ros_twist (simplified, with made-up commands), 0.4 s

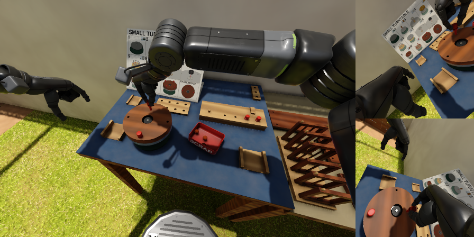R 479 147 166, 0 0 -100, 61 79 0, 3, tips 15 34 124, 16 58 125, 6 45 62, -10 42 56, -22 41 51. L 442 398 152, 0 0 -100, -96 30 0, 56, tips 15 2 124, 15 -95 125, 6 -44 74, -10 -40 66, -21 -39 60. Base. Head 6 40. Camera 156 11 464, 65 7 -76, 10 -100 -1

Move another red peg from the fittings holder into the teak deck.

right_twist: {linear: {x: -0.037, y: 0.167, z: 0.000}, angular: {x: -0.01, y: 0.00, z: 0.10}}
right_gripper: {position: 0.000}
right_thumb: {thumb_x: 0.000, thumb_y: 0.000, thumb_z: 0.000}
right_index: {index_x: 0.000, index_y: 0.000, index_z: 0.000}
right_middle: {middle_x: 0.000, middle_y: 0.000, middle_z: 0.000}
right_ring: {ring_x: 0.000, ring_y: 0.000, ring_z: 0.000}
right_little: {little_x: 0.000, little_y: 0.000, little_z: 0.000}
left_twist: {linear: {x: 0.000, y: 0.000, z: 0.000}, angular: {x: 0.00, y: 0.00, z: 0.00}}
left_gripper: {position: 0.056}
left_thumb: {thumb_x: 0.000, thumb_y: 0.000, thumb_z: 0.000}
left_index: {index_x: 0.000, index_y: 0.000, index_z: 0.000}
left_middle: {middle_x: 0.000, middle_y: 0.000, middle_z: 0.000}
left_ring: {ring_x: 0.000, ring_y: 0.000, ring_z: 0.000}
left_little: {little_x: 0.000, little_y: 0.000, little_z: 0.000}
cmd_vel: {linear: {x: 0.000, y: 0.000}, angular: {z: 0.000}}
head: {pan: 0.00, tilt: 0.00}
